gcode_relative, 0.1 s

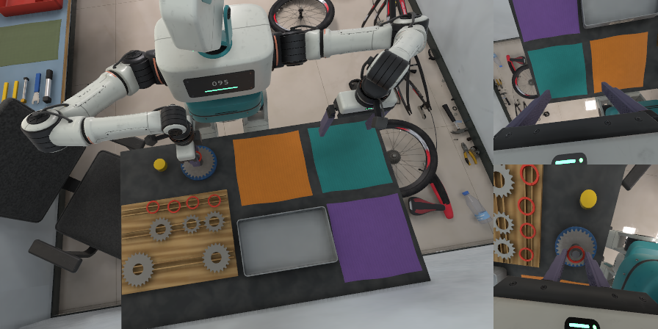R 291 -124 75, 0 0 -100, -100 0 0, 44. L 329 339 218, 0 0 -100, 0 -100 0, 128. Base. Camera 635 23 939, -32 2 -95, 15 99 -3

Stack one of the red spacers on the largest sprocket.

T1 G91 G1 X0.0 Y-0.1 Z-2.0 A0.0 B0.0 C0.0 S33.1
